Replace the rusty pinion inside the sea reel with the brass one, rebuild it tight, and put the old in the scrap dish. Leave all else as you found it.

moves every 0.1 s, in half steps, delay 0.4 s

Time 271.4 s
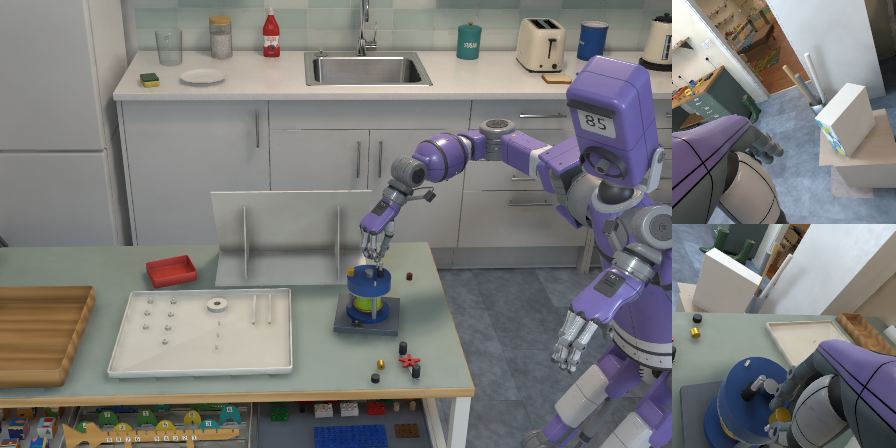C528 R531750688500600500422500437009t515535624i524558625m506559624r490544555e610694746 L605691516500600500583500556096t515512623i521394624m504394625r487393622e677690503

R500502500
R500506500
R500508500
R500506500i498492497
R500504500502500501500
R498502499
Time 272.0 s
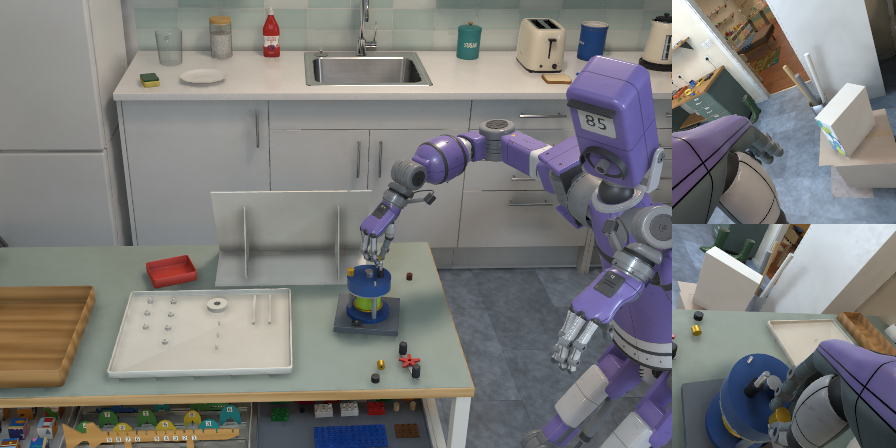C528 R532751688500600500422500437009t515535624i524558625m506559624r490544555e610694746 L605691516500600500583500556096t515512623i521394624m504394625r487393622e677690503

R498504499
R500506500
R502508501
R502508501
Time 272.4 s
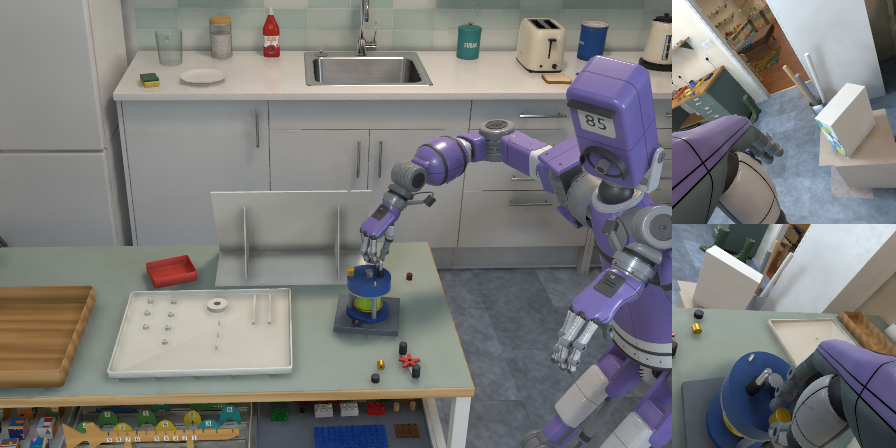C528 R531752688500600500422500437009t515535624i524558625m506559624r490544555e610694746 L605691516500600500583500556096t515512623i521394624m504394625r487393622e677690503

hold
R500502500
hold
hold
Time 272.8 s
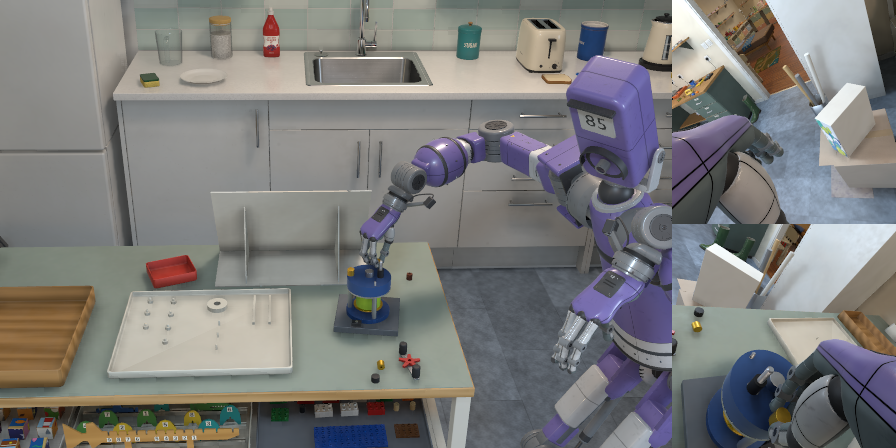C528 R531753688500600501422500437009t515535624i524558625m506559624r490544555e610695746 L605691516500600500583500556096t515512623i521394624m504394625r487393622e677690503

R500502500500522500500
R501504498501548498500
R503502499501568498500
R500502500500580500500
R500502500499586502500
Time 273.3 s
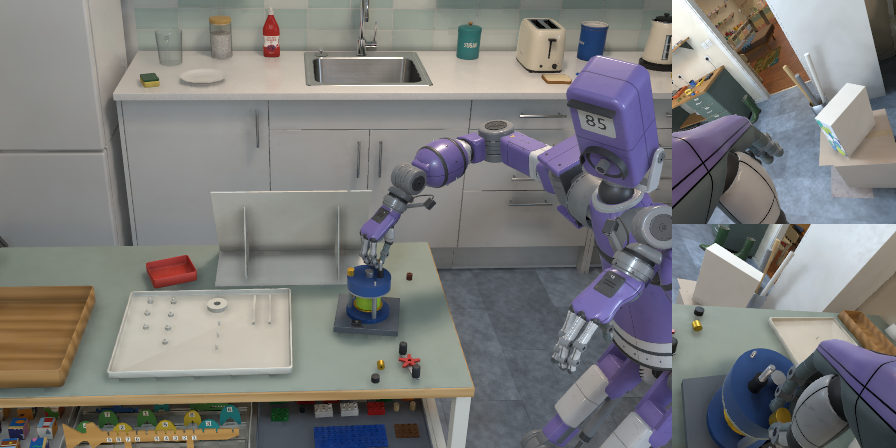C528 R531754688500600500421500438009t515535624i524558625m505558624r490544555e610695746 L605691516500600500583500556096t515512623i521394624m504394625r487393622e677690503

R500502500501588503500e461512480
R500502500502588501500
R500500500500582500500t504510497
R500502500500554500500
